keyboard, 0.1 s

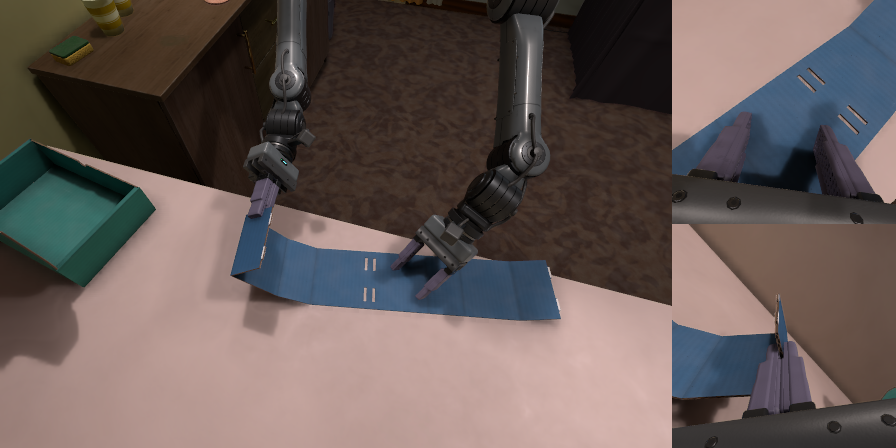R -138 513 349, -16 5 -99, -54 -84 4, 3. L 139 620 271, -59 70 -41, -57 0 82, 61. Base. Camera 641, 0 84 54, 100 0 0

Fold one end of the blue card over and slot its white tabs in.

R> d14 r5 s1 q2 j6 z2
